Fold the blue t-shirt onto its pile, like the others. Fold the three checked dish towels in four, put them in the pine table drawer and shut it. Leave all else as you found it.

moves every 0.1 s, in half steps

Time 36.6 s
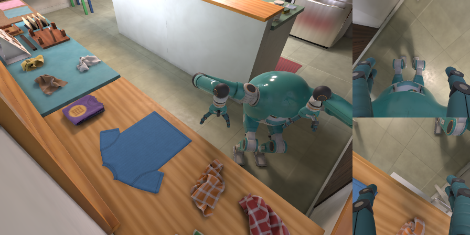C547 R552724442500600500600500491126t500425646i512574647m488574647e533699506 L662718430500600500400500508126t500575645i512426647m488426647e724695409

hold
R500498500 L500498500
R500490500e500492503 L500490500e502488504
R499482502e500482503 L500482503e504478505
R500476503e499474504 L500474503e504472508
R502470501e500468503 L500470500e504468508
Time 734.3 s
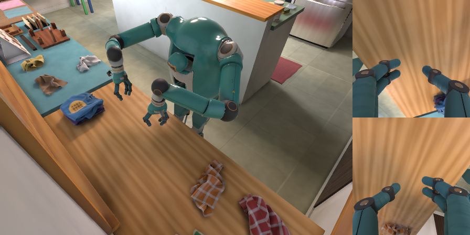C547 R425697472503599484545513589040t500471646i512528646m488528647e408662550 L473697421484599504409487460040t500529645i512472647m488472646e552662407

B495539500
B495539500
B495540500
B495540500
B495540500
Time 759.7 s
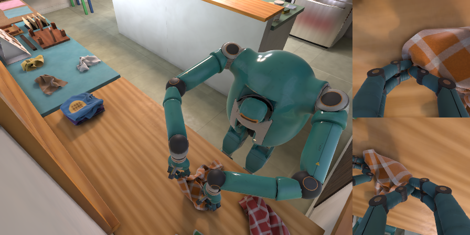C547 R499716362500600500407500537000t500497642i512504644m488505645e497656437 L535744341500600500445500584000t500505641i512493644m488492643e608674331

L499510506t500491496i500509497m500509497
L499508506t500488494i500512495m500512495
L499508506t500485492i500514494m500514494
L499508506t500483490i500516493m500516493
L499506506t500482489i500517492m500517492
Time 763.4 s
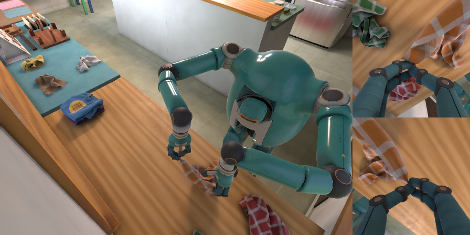C547 R499695375494600495401494491000t500497642i512503644m488505645e489646451 L539696337495600495505506600000t500504642i512494644m488494644e612648321

R508450522497480507500 L511440505493524505500
R510444522495482511500 L513438508491522504500
R512440524495482511500 L512436511489520505500
R512436524495484511500 L514434513489520505500
R513430523495484511500 L515432511491520504500e515452497
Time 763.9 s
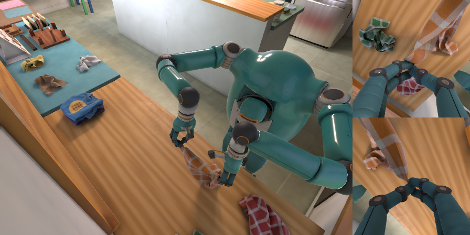C547 R501679381487599489404485475000t500497642i512503644m488505645e487637457 L542679339488599487525515596000t500504642i512494644m488494644e615638320

R513428523494482509500 L516432513491520504500e516446499
R512426521494482509500 L516430513489520505500e516452501
R511426519495484511500t500520487e505440521 L515428514490520507500e517446503
R513424518495488511500e506436520 L514424513490516507500e521436505
R511422516494490512500e507446517 L512422511487512506500e516442509
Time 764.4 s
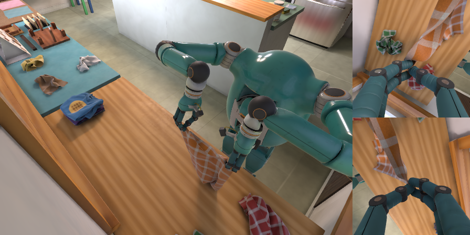C547 R505659386480596481411474462000t500497642i512503644m488505645e487624462 L546659343480596480540526588000t500504642i512495644m488494644e620623321

R510420515492492513500e512440521 L511418512487510509500e515446511
R510418515492492513500e516438520 L512418511487510509500e520438515
R509414513492494513500e517444517 L514416513488510508500e520440518
R510420510494494512500e519442521 L512420511488508508500e517446517
R506450505496496508500e516456516 L506448505492506506500e511464512
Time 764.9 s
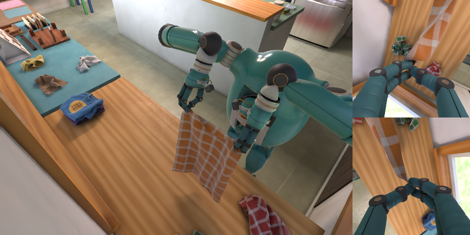C547 R507636390470591472418461459000t500497642i512503644m488505645e491608468 L549636346470591471545540580000t500504642i512495644m488494644e625607325

R501484502
L499500498
hold
hold
hold
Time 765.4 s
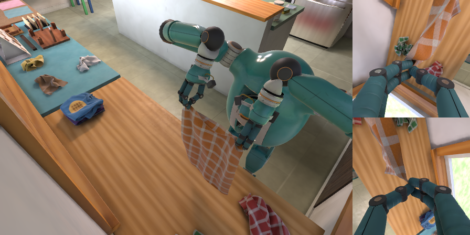C547 R507634390469591472418459459000t500497642i512503644m488505645e492606468 L549634346469590471546541579000t500504642i512495644m488494644e626606325

hold
hold
hold
hold
hold
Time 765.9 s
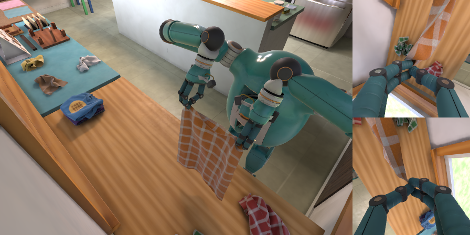C547 R507634390469591472418459459000t500497642i512503644m488505645e492606468 L549634346469590471546541579000t500504642i512495644m488494644e626606325

E494486
E484458
E472425
E463402
E461397
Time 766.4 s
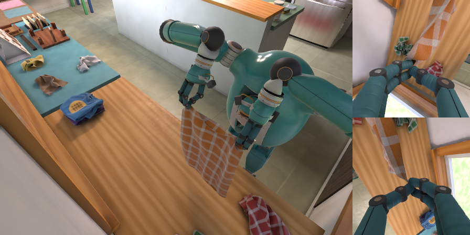C547 R507634390469591472418459459000t500497642i512503644m488505645e492606468 L549634346469590471546541579000t500504642i512495644m488494644e626606325

E468415
E480447
hold
hold
hold
